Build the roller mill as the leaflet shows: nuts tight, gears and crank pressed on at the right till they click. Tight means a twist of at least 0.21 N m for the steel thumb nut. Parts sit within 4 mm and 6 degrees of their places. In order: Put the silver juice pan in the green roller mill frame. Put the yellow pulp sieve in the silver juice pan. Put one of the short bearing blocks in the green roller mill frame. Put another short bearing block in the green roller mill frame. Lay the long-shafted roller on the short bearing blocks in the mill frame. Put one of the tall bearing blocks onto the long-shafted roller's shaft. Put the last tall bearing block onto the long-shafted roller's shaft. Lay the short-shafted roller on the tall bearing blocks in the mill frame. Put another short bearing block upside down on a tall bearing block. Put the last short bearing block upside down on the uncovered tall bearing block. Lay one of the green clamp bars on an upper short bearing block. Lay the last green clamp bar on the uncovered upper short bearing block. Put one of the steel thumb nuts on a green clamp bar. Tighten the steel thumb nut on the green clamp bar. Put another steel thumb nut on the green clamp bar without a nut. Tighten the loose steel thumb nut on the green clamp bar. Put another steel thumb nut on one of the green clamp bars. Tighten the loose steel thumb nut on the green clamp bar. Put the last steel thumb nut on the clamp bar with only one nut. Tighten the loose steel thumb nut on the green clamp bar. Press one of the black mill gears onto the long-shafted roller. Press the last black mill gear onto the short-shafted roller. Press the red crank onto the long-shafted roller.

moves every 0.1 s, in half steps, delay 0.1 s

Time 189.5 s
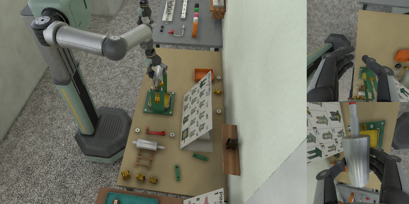C551 R493744502525597497404525516047t500467645i523532647m500532647r477532647e449647442 L472734615500600500599500486020t500520645i523482647m500482647r477482647e430639669

hold
R496496501
hold
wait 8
R496516499499500494500
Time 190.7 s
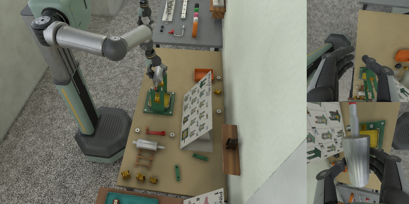C551 R493745502525597497404525516047t500467645i523532647m500532647r477532647e449647442 L472734615500600500599500486020t500520645i523482647m500482647r477482647e430639669

R496536499497500490500
R494554499497500490500
R496558499498500488500
R494550499498500484500
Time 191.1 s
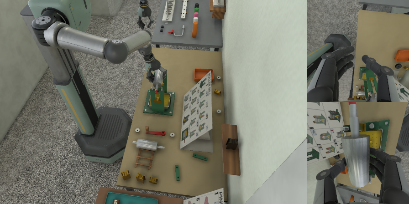C551 R493756502532595495406532515047t500467645i523532647m500532647r477532647e449655444 L472734615500600500599500486020t500520645i523482647m500482647r477482647e430639669

R494536499497500478500
R494526501496500472500e499522506
R492524501495500468500e499524506
R494522501495500466500e500526510
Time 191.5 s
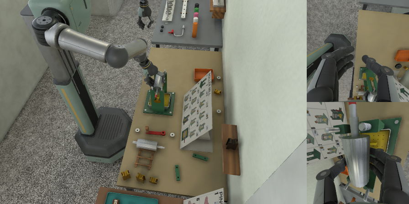C551 R493763502549587492415550514047t500467645i523532647m500532647r477532647e449661445 L472734615500600500599500486020t500520645i523482647m500482647r477482647e430639669

R492524499495500466500e500528514
R494524499497500466500
R494524501495500466500
R494522499496500472500
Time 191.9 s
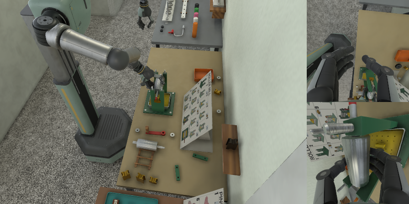C551 R493769502569571489430570512047t500467645i523532647m500532647r477532647e449668449 L472734615500600500599500486020t500520645i523482647m500482647r477482647e430639669

R494524499497500480500
R498514498499500490500
hold
hold
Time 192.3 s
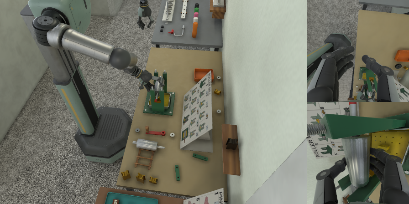C551 R493773502575565488436576511047t500467644i523532647m500532647r477532647e450670453 L472734615500600500599500486020t500520645i523482647m500482647r477482647e430639669

hold
hold
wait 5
R496498499
R496502499500498500500
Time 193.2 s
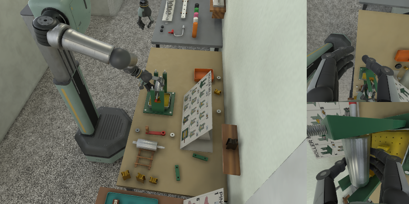C551 R493773502575565488436576511047t500467644i523532647m500532647r477532647e450670453 L472734615500600500599500486020t500520645i523482647m500482647r477482647e430639669

R498506498
R498506500
R496506501t500528491i500481495m500481495r500481495
R496508501
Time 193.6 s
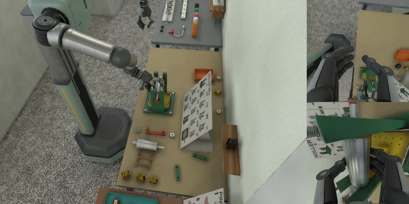C551 R493775502575565489436576510047t500467644i523532647m500532647r477532647e450670455 L472734615500600500599500486020t500520645i523482647m500482647r477482647e430639669

R498508498
R496508499
R496508499
R496510499
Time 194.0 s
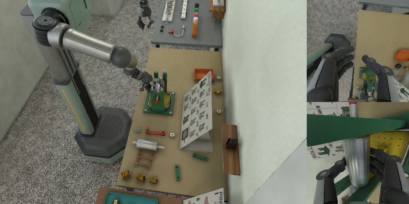C551 R493777502575565488436576510047t500467644i523532647m500532647r477532647e450670456 L472734615500600500599500486020t500520645i523482647m500482647r477482647e430639669

R496508501
R496508501
R496508499
R496510499
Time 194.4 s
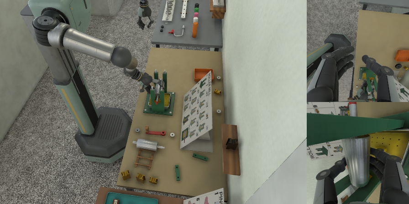C551 R493780502575565488436576510047t500467644i523532647m500532647r477532647e451671458 L472734615500600500599500486020t500520645i523482647m500482647r477482647e430639669

R496508501
R498508500
R498506498
R496496499
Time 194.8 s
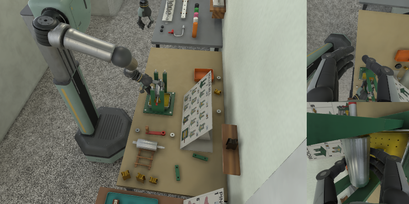C551 R493781502575565489436576510047t500467645i523532646m500532646r477532647e451672459 L472734615500600500599500486020t500520645i523482647m500482647r477482647e430639669

hold
hold
hold
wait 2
R498502498t500523494i500485497m500485497r500485497
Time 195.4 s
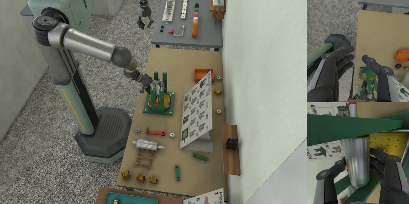C551 R493781502575565489436576510047t500467645i523532646m500532646r477532647e450672458 L472734615500600500599500486020t500520645i523482647m500482647r477482647e430639669

Rt500509498i500494499m500494499r500494499
R498500498t500499500i500501500m500501500r500501500
R498500498498500500500
Ri500501500m500501500r500501500
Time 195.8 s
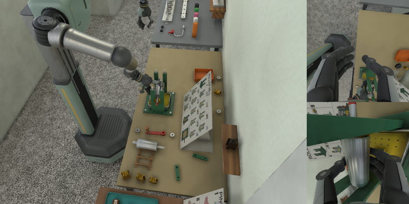C551 R493781502575565488436576510050t500466645i523533647m500534647r477533647e450672459 L472734615500600500599500486020t500520645i523482647m500482647r477482647e430639669

Rt500499500
Rt500498500i500502500m500502500r500502500
Rt500493500i500506500m500506500r500506500
Rt500491500i500509500m500509500r500509500
Rt500493500i500506500m500506500r500506500
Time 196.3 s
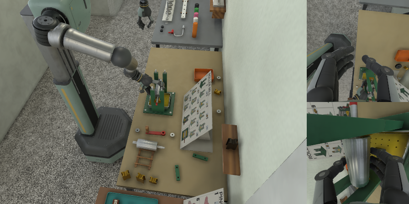C551 R493781502575565488436576509061t500460645i523539647m500539647r477539647e450673458 L472734615500600500599500486020t500520645i523482647m500482647r477482647e430639669

hold
hold
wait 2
R482488503
R464474505
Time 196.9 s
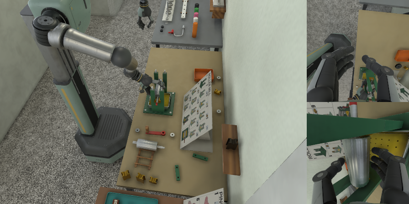C551 R492781502575565488436576509068t500457645i523542647m500542647r477542647e450673458 L472734615500600500599500486020t500520645i523482647m500482647r477482647e430639669

R452466505
R451464507
R456466507
R462470506
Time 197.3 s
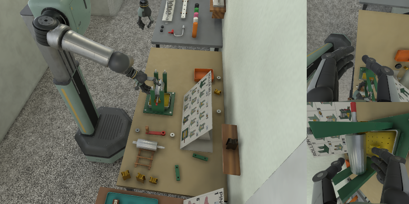C551 R483773504575565488436576510068t500457645i523542647m500542647r477542647e446677449 L472734615500600499599500486020t500520645i523482647m500482647r477482647e430639669

R470476504
R474482504
R478486503
R482488503
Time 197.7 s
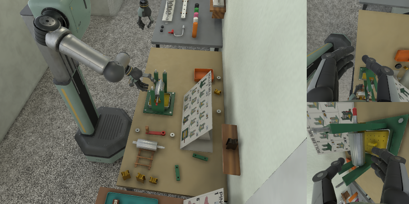C551 R477768505575565488436576509068t500457645i523542647m500542647r477542647e440684443 L472734615500600499599500486020t500520645i523482647m500482647r477482647e430639669

R486492502
R488494500
R492496501
hold
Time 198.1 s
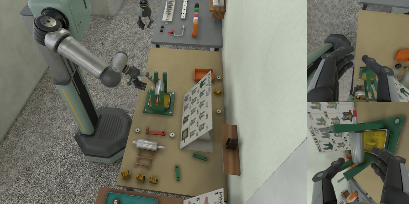C551 R474766505575565488436576509068t500457645i523542647m500542647r477542647e437687440 L472734615500600500599500486020t500520645i523482647m500482647r477482647e430639669

hold
hold
Rt500495502i500509501m500505501r500509501
Rt500484503i500526500m500515502r500526500
Rt500476502i500543493m500525501r500541494
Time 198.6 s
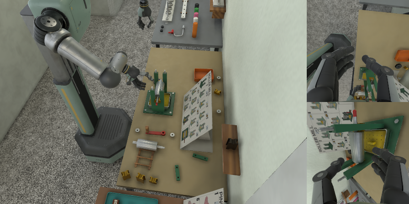C551 R474766505575565488436576509078t500451646i523552648m500547648r477552648e437687440 L472734615500600500599500486020t500520645i523482647m500482647r477482647e430639669

Rt500474499i500545486m500526499r500544487
Rt500481498m500518498r500531486
Ri500515491r500519488
Rt500495498i500510492r500511492
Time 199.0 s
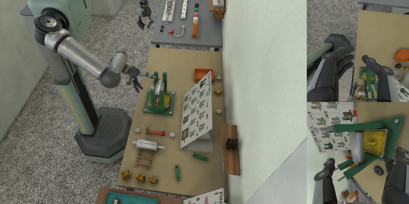C551 R474766505575565488436576509126t500427646i523595635m500573647r477595635e437687440 L472734615500600500599500486020t500520645i523482647m500482647r477482647e430639669

hold
R498496500t500500499m500499500r500504497
R496476501502500500500t500504500m500495500
R493454497502500502500t500508500m500492500
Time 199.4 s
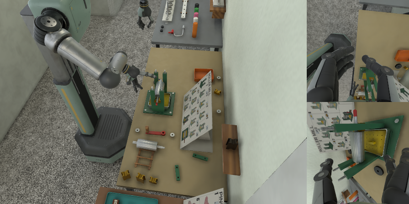C551 R474763505575565488436576510126t500427645i523602630m500572647r477603629e435689438 L472734615500600499599500486020t500520645i523482647m500482647r477482647e430639669

R479442479507504505500t500510500m500490500
R463440453513510508500t500510499m500490499
R444456428516514512500t500509499m500490499
R432476413519516515500t500507500m500490500
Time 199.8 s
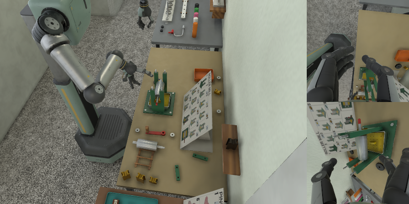C551 R467752496570571489432570520103t500438645i523602629m500559647r477603629e410701422 L472734615500600499599500486020t500520645i523482647m500482647r477482647e430639669

R431492407520518515500t500506500m500490500
R435500405520520515500t500506500m500489500e371464422
R446504409516518514500t500507500m500488500e372470445
R455510414514516512500t500508500m500488500e401466462
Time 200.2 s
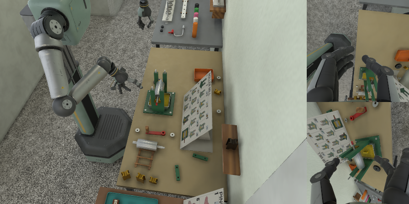C551 R453751476559580491428558539083t500445645i523602629m500546647r477603629e380696406 L472734615500600499599500486020t500520645i523482647m500482647r477482647e430639669

R464514410514518514500t500508500m500488500e437440455
R470520397515520516500t500509500m500489500
R475526390515520518500t500509500m500489500
R481532386515522518500t500509500m500495500
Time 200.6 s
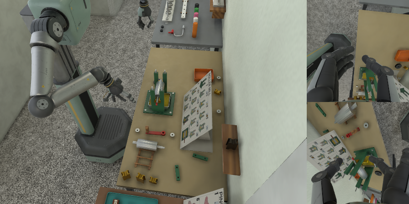C551 R447755454548587492429544554061t500454645i523602629m500533647r477603629e368678396 L472734615500600500599500486020t500520645i523482647m500482647r477482647e430639669

R489534386515522516500t500509500m500495500
R493534390513522516500t500509500m500496500
R497534387513522518500t500510500
R497534389511524519500m500499500
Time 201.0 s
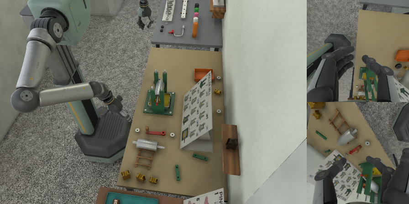C551 R445762430536593495435529570046t500464645i523602629m500527647r477603629e365663392 L472734615500600500599500486020t500520645i523482647m500482647r477482647e430639669

R497536387511524519500t500507498i500499501m500488497r500499501
R497536389509522519500t500501500i500501500m500499500r500500499
R499536387509524519500t500503500
R499536389507524519500t500503500m500505501
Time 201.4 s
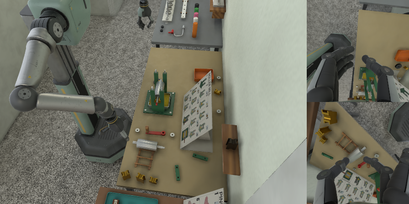C551 R445770405521598497446514583038t500469645i523603629m500524646r477600631e366664392 L472734615500600500599500486020t500520645i523482647m500482647r477482647e430639669

R498536393505522517500r500502498
R499538397505522517500t500502500r500502498
R498536409502522516500
R499534425502518514500
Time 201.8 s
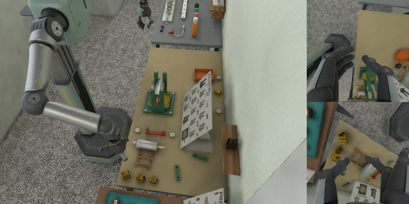C551 R444778382508600500459504591037t500471645i523601630m500526647r477598633e373675395 L472734615500600500599500486020t500520645i523482647m500482647r477482647e430639669

R499532439500514512500r500502498
R499530454500512510500
R497528470499508506500r500505496
R498526484499504504500
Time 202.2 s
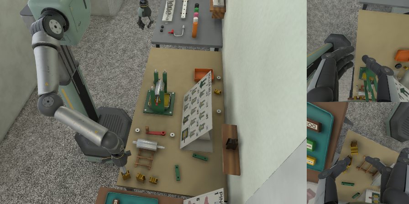C551 R444784372501600501468499595037t500472645i523601630m500526647r477597634e383682399 L472734615500600500599500486020t500520645i523482647m500482647r477482647e430639669

R497524492
R500522498
R500518500r500502498
R498516500
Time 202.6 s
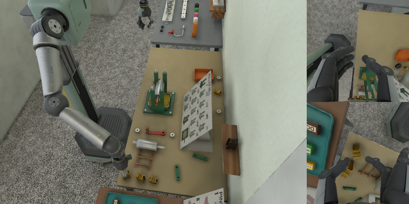C551 R444789371500600501468499595037t500472645i523601630m500526647r477601630e386684400 L472734615500600500599500486020t500520645i523482647m500482647r477482647e430639669

R498512500
Rr500503498
hold
Rr500502498
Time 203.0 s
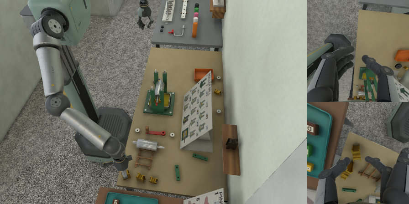C551 R444790371500600500468500595037t500472645i523601630m500526647r477602630e387685401 L472734615500600500599500486020t500520645i523482647m500482647r477482647e430639669

hold
R498502500
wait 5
R498500502
hold
hold
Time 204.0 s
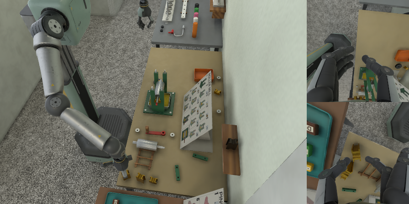C551 R444790371500600500468500595037t500472645i523601630m500526647r477603629e387685401 L472734615500600500599500486020t500520645i523482647m500482647r477482647e430639669

hold
R502516498500496500500
R504530497500492498500
R502536500
R498536500
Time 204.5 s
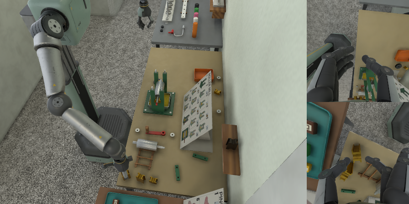C551 R445794371501600500465500594037t500472645i523601630m500526647r477603629e390687403 L472734615500600500599500486020t500520645i523482647m500482647r477482647e430639669

R498534500
R500530500
R500518500
hold
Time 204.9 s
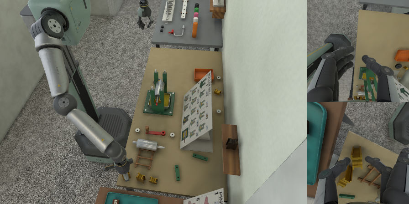C551 R445801371501600501465500594037t500472645i523601630m500526647r477603629e393690406 L472734615500600500599500486020t500520645i523482647m500482647r477482647e430639669

hold
hold
Rt500502500m500498500
Rt500505500m500495500
